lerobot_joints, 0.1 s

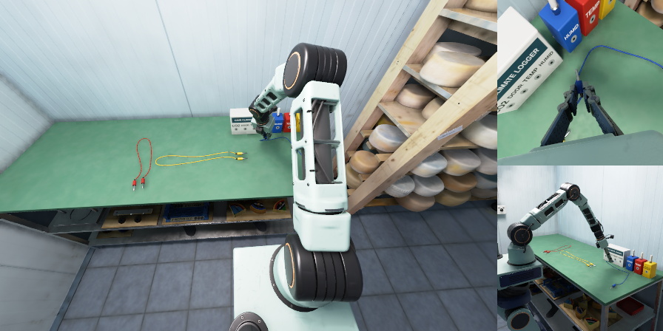R joints 5 49 14 89 -54 31 80, 688 -18 89, 38 -23 -90, -54 -84 -1, 14. Torso joints 407. Base. Head -4 52. Camera -5 130 716, 61 -4 -79, -7 -100 0
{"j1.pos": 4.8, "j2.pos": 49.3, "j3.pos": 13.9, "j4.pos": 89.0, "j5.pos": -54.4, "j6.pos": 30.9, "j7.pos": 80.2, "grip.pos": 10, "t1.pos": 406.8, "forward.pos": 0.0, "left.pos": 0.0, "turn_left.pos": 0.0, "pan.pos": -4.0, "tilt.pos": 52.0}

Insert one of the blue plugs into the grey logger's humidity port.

{"j1.pos": 7.8, "j2.pos": 50.1, "j3.pos": 16.1, "j4.pos": 89.6, "j5.pos": -56.4, "j6.pos": 26.3, "j7.pos": 72.2, "grip.pos": 0, "t1.pos": 406.8, "forward.pos": -0.1, "left.pos": -0.2, "turn_left.pos": 0.0, "pan.pos": -4.0, "tilt.pos": 52.0}
